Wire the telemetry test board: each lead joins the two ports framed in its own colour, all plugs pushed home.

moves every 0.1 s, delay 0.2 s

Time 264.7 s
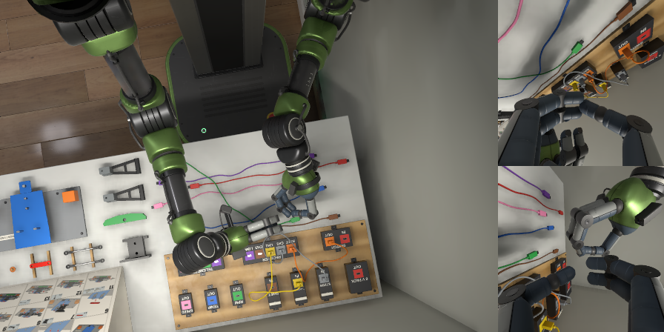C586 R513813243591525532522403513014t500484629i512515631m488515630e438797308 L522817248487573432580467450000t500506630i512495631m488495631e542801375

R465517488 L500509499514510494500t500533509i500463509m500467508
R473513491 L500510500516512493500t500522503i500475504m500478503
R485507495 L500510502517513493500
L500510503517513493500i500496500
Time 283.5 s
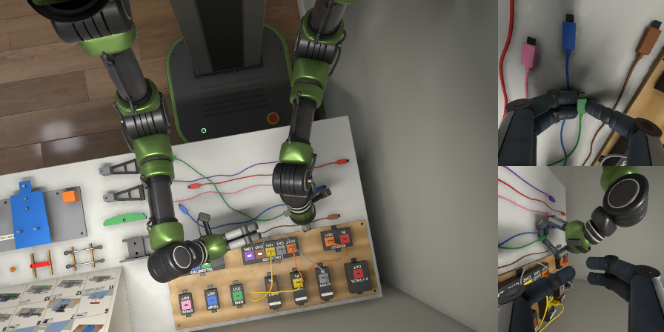C586 R501809239591525532522403513014t500484629i512515631m488515630e435796306 L527847252500600500541500409008t500514629i512488631m488489630e536802353

L499471502491494504500
L499472502486491506500
L499474502483490507500
L499476501482489508500
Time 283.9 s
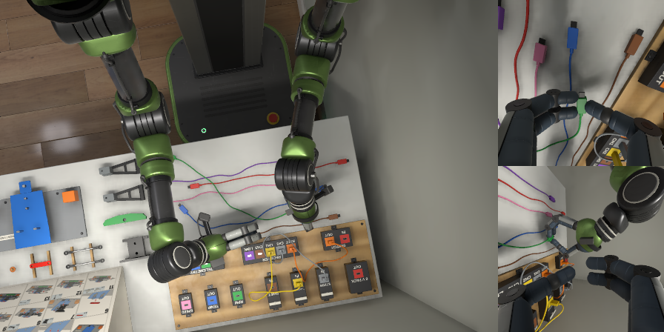C586 R501809239591525532522403513014t500484629i512515631m488515630e435796306 L527839252497600493544495411008t500514629i512488631m488489631e536802354

L499476501482488509500
L498477501482488509500
L497477501481488509500
L496478499481488508500
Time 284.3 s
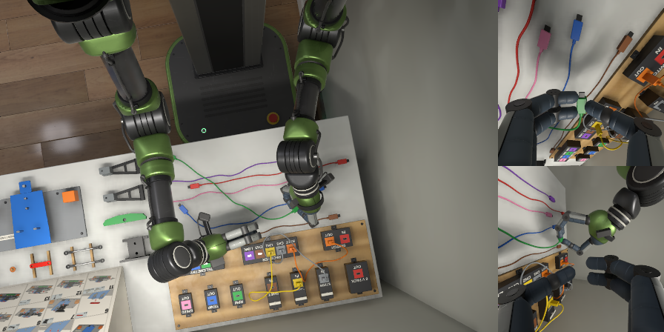C586 R501809239591525532522403513014t500484629i512515631m488515630e435796306 L526831252490596472557482420008t500514629i512488631m488489631e538802363

R502500501 L494479498482488508500
R510502504 L492481496482489508500t500497499i500503499m500502499
R518505507 L491483495483489508500t500500503i500502502m500501502
R517505507 L493488497487493506500t500498503i500503502m500503502
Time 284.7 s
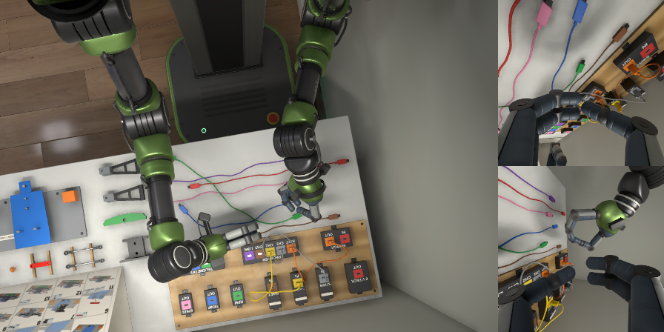C586 R501809239591525532522403513014t500484629i512515631m488515630e435796306 L525823251487586451569472434000t500509627i512492629m488493629e540802371

R511503505 L497493499493496503500i500503502
Lt500500501i500501500m500501500
Lt500497498i500503498m500502498
Lt500495497i500504498m500504498
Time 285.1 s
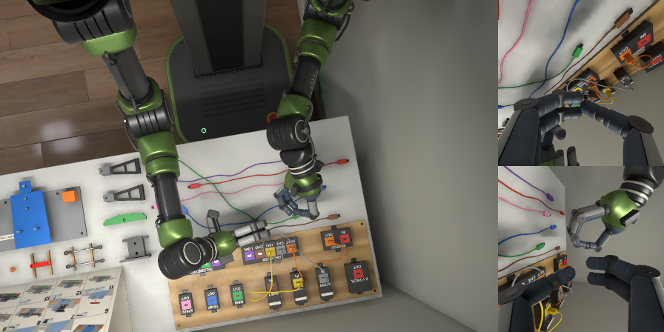C586 R506810241591525532522403514014t500484629i512515631m488515630e437797307 L523819249487578438576468443000t500507630i512495631m488495631e542801374

Lt500494497i500505498m500504498
L500499501t500496498i500503499
Lt500499500i500501500m500501500
hold
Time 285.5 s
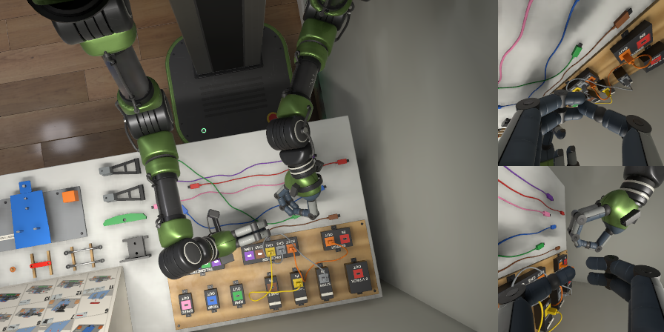C586 R506811240591525532522403513014t500484629i512515631m488515630e437797307 L523819249487578438576468444000t500505628i512497630m488497630e542801374

hold
Lt500499500m500501500
hold
hold
Li500500499
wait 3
Li500501500
hold
hold
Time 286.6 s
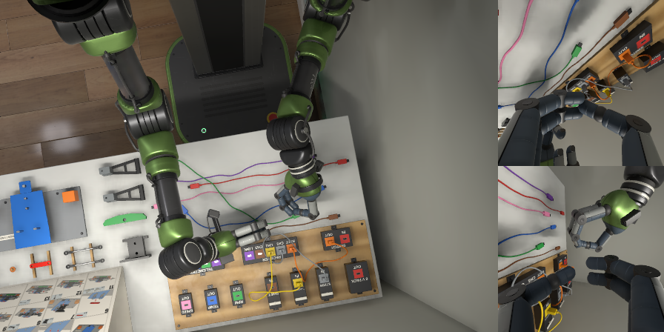C586 R506811241591525532522403513014t500484629i512515631m488515630e437797307 L523819249487578438576468444000t500506629i512496631m488496631e542801374

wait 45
R490498499 L500502501503501499500t500500501i500501500m500499500
R480497496 L500504502506503498500t500511508i500489508m500489508
R467496493 L500507502512506496500t500533515i500472513m500472513
R461495492 L499509503516508495500t500541513i500455514m500455514
R467496493 L499511504518510494500t500538509i500461509m500462509
R478497496 L499512506519511494500i500474503m500474503
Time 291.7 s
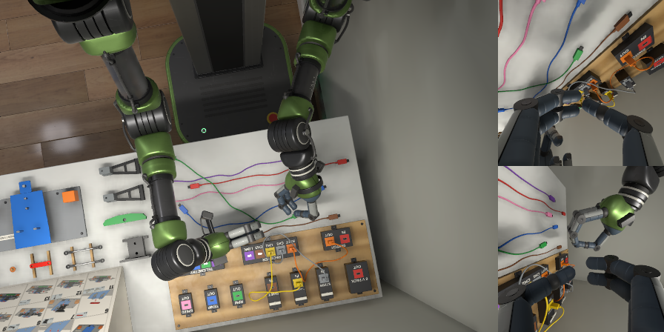C586 R501810239591525532522403513014t500484629i512515631m488515630e435797306 L523821250487582444574470440012t500516637i512487638m488487638e541801372

R490498498 L500512507520511494500
L500511506520510494500t500504500m500495500
L500511506520510494500i500498500
L500512506520510494500
